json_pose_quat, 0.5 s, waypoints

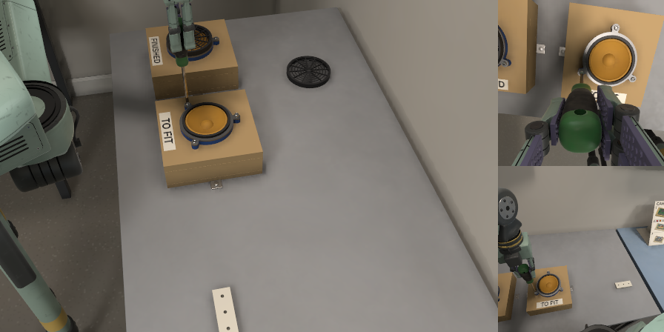R 544 40 263, 0 0 -100, -35 -94 0, 31. Base. Camera 124 -688 873, 40 50 -77, 78 -63 0
{"arm": {"position": [0.544, 0.040, 0.263], "rotation": [0.002, 0.984, -0.178, 0.001], "gripper": 0.031}, "base": [0.000, 0.000, 0.000]}

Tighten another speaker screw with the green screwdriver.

{"arm": {"position": [0.542, 0.041, 0.262], "rotation": [0.001, 0.921, 0.390, 0.002], "gripper": 0.018}}
